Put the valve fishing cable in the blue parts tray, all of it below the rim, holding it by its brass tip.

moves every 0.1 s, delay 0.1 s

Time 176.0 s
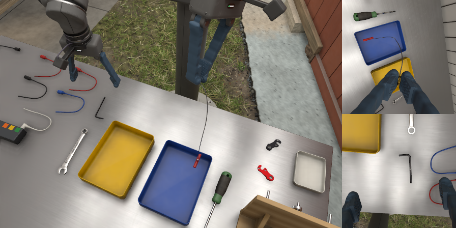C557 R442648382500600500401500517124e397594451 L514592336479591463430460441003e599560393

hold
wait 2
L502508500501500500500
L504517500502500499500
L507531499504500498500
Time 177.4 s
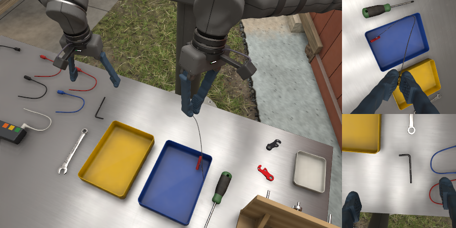C557 R442648382500600500401500517124e397594451 L512624336486596475421474444003e596574387

L468566500505516493500
L477566500505516494500
L485566503505516494500
L495566505505517494500
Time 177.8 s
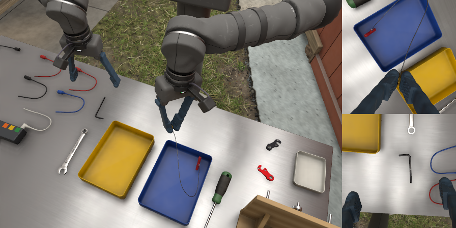C557 R442648382500600500401500517124e397594451 L501645337490598483411484457003e583584383

L502566506506517494500
L508565504506517494500
L511565501506516495500
L512561498506516495500
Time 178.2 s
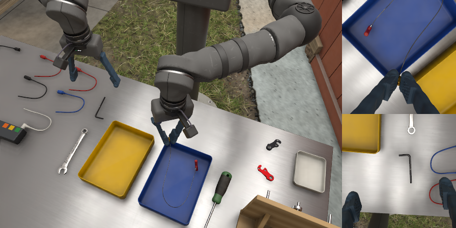C557 R442648382500600500401500517124e397594451 L500665338495599491404493474003e578596381

L511556496505516496500
L509546496505517497500
L507536496503516497500
L505523497502512498500
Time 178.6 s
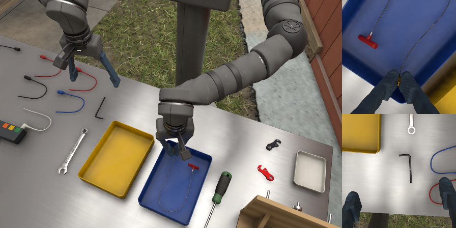C557 R442648382500600500401500517124e397594451 L504684337499600498400498491003e575608382

L502512499
hold
hold
hold
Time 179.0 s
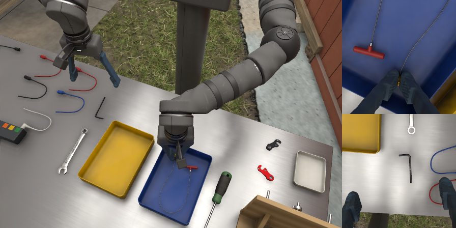C557 R442648382500600500401500517124e397594451 L505689337500600500400500501003e574611382

hold
L500500500500500500510
hold
hold
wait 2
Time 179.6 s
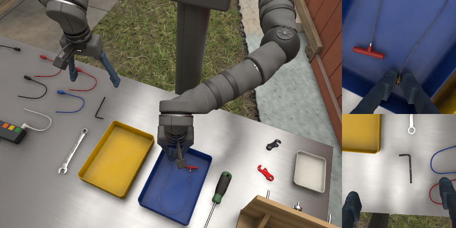C557 R442648382500600500401500517124e397594451 L505689337500600500400500502016e574611382

hold
L500496500
L500490500
L500479500
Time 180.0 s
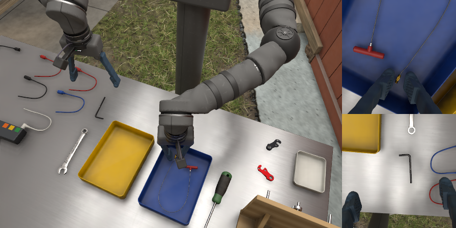C557 R442648382500600500401500517124e397594451 L505688337500600500400500502016e574611382

L500467500
L500454500500500500540
L500443500500500500540
L500437500500500500540
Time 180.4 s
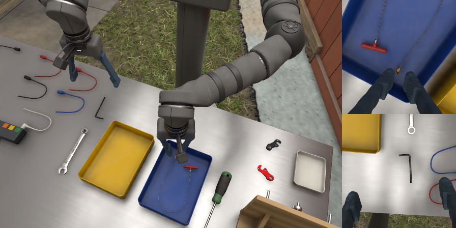C557 R442648382500600500401500517124e397594451 L505678337500600500400500502016e575607382

L500434500500500500540
L500440500501500500540
L500450500501500500540
L500465500501500500540
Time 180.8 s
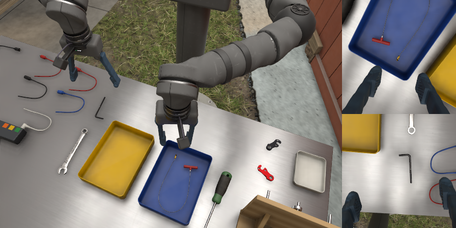C557 R442648382500600500401500517124e397594451 L505659337500600500400500502056e576596381

L500480500500500500540
L500491500500500500539
hold
hold
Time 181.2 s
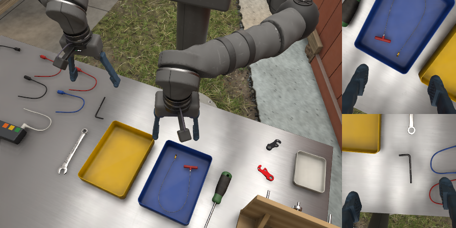C557 R442648382500600500401500517124e397594451 L505652337500600500400500502103e575591382

hold
hold
hold
hold
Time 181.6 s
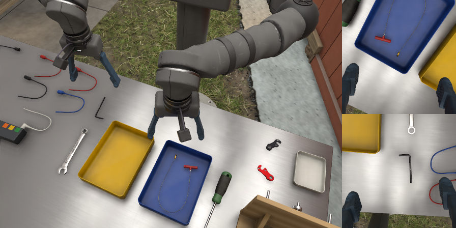C557 R442648382500600500401500517124e397594451 L505652337500600500400500502124e575591382

hold
hold
hold
hold
